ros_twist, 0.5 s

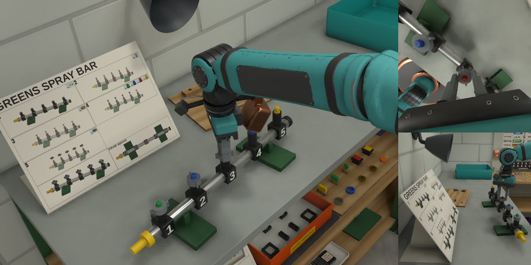R 551 76 118, 0 0 -100, 95 -31 0, 31. Base. Camera -133 447 782, 72 -33 -61, -49 -87 -10

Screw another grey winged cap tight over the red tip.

twist: {linear: {x: 0.000, y: 0.000, z: 0.000}, angular: {x: 0.00, y: 0.00, z: 0.00}}
gripper: {position: 0.051}
cmd_vel: {linear: {x: 0.000, y: 0.000}, angular: {z: 0.000}}
